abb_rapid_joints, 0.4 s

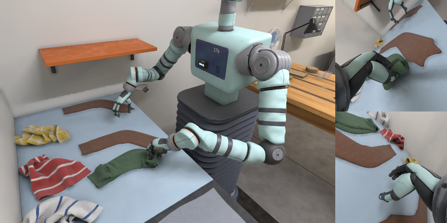R joints 9 37 -17 126 51 -94 55, 414 -230 857, 1 0 -100, 98 18 0, 53, tips 12 6 104, 18 72 105, 4 72 105. L joints 15 30 -27 113 63 -67 2, 416 90 827, 13 -17 -98, -57 79 -21, 7, tips 13 -32 102, 17 -51 104, 3 -52 104. Torso joints 270. Base. Camera 727 594 1414, -49 -69 -53, -83 56 3
T_ROB_R: MoveAbsJ [9.5,37.2,-16.6,125.9,51.1,-94.2,54.7], vmax, fine, tool0;
T_ROB_R: g_MoveTo 52.8;
T_ROB_R: Set_thumb [12.4,6.4,104.4];
T_ROB_R: Set_index [17.7,71.7,105.3];
T_ROB_R: Set_middle [3.5,71.9,105.2];
T_ROB_L: MoveAbsJ [15.3,30.3,-27.5,113.4,62.9,-66.7,2.1], vmax, fine, tool0;
T_ROB_L: g_MoveTo 6.8;
T_ROB_L: Set_thumb [13.4,-31.9,102.5];
T_ROB_L: Set_index [17.0,-50.7,103.9];
T_ROB_L: Set_middle [3.3,-51.8,104.3];
Set_torso [270.3];
Set_base [0.0,0.0,0.0];

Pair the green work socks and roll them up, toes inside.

T_ROB_R: g_MoveTo 53.1;
T_ROB_R: Set_thumb [12.2,6.2,104.4];
T_ROB_R: Set_index [17.7,71.9,105.4];
T_ROB_R: Set_middle [3.6,72.1,105.2];
T_ROB_L: MoveAbsJ [26.3,29.4,-32.0,113.0,65.8,-90.7,26.4], vmax, fine, tool0;
T_ROB_L: g_MoveTo 0.0;
T_ROB_L: Set_thumb [14.4,-38.3,100.3];
T_ROB_L: Set_index [17.0,-44.5,102.8];
T_ROB_L: Set_middle [3.5,-49.1,103.3];
Set_base [0.0,0.1,0.0];
